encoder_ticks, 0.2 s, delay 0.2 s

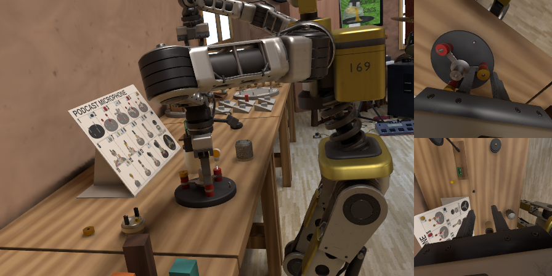R joints 120 56 -98 91 -75 109 -64, 441 -321 1147, 1 -5 -100, -99 -17 0, 37. L joints 96 48 -114 131 -100 73 102, 309 159 890, 0 0 -100, -30 95 0, 35. Torso joints 421. Base. Camera 29 1023 1256, 28 -92 -28, -96 -26 -13
3418,2688,938,3089,1189,3283,1322,37,3138,2590,750,3543,906,2874,3206,35,421,0,0,2048

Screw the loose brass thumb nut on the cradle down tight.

3421,2686,939,3085,1191,3287,1321,37,3121,2597,779,3544,911,2895,3683,35,417,0,0,2048
